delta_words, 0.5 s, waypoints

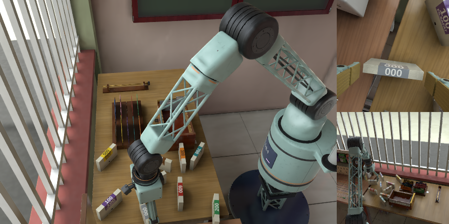R -56 1080 578, 0 100 0, -34 0 94, 137. Base. Camera 1156, 2 69 72, 100 -2 0

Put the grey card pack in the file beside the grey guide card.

R right 0 close 19 B500500500
